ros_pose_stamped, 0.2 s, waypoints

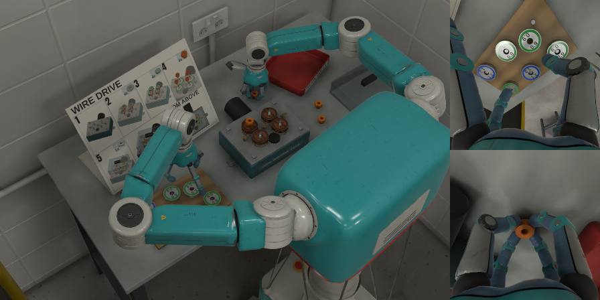R 550 -144 18, 0 1 -100, -22 -98 -1, 21, tips 0 -17 123, 17 0 123, 0 17 123, -17 0 123. L 388 276 142, 0 0 -100, -9 -100 0, 60, tips 0 37 124, 93 0 111, 0 -36 123, -92 0 112. Base. Camera -376 769 1453, 46 -38 -80, -66 -75 -1
right_pose: {position: {x: 0.5502, y: -0.1439, z: 0.0183}, orientation: {x: -0.994, y: 0.111, z: 0.000, w: 0.004}}
right_gripper: {position: 0.0209}
right_thumb: {thumb_x: 0.0000, thumb_y: -0.0175, thumb_z: 0.1226}
right_index: {index_x: 0.0171, index_y: 0.0000, index_z: 0.1229}
right_middle: {middle_x: 0.0000, middle_y: 0.0169, middle_z: 0.1225}
right_ring: {ring_x: -0.0172, ring_y: 0.0000, ring_z: 0.1229}
left_pose: {position: {x: 0.3881, y: 0.2764, z: 0.1420}, orientation: {x: 0.999, y: -0.043, z: 0.001, w: 0.000}}
left_gripper: {position: 0.0602}
left_thumb: {thumb_x: 0.0000, thumb_y: 0.0371, thumb_z: 0.1235}
left_index: {index_x: 0.0932, index_y: 0.0000, index_z: 0.1113}
left_middle: {middle_x: 0.0000, middle_y: -0.0365, middle_z: 0.1234}
left_ring: {ring_x: -0.0921, ring_y: 0.0000, ring_z: 0.1121}
base: {forward: 0.0000, left: 0.0000, turn_left: 0.000}

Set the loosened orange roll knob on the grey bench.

right_pose: {position: {x: 0.5501, y: -0.1439, z: 0.0182}, orientation: {x: -0.994, y: 0.111, z: 0.000, w: 0.004}}
right_gripper: {position: 0.0238}
right_thumb: {thumb_x: 0.0000, thumb_y: -0.0195, thumb_z: 0.1226}
right_index: {index_x: 0.0191, index_y: 0.0000, index_z: 0.1229}
right_middle: {middle_x: 0.0000, middle_y: 0.0189, middle_z: 0.1225}
right_ring: {ring_x: -0.0192, ring_y: 0.0000, ring_z: 0.1229}
left_gripper: {position: 0.0604}
left_index: {index_x: 0.0961, index_y: 0.0000, index_z: 0.1084}
left_middle: {middle_x: 0.0000, middle_y: -0.0368, middle_z: 0.1235}
left_ring: {ring_x: -0.0959, ring_y: 0.0000, ring_z: 0.1083}
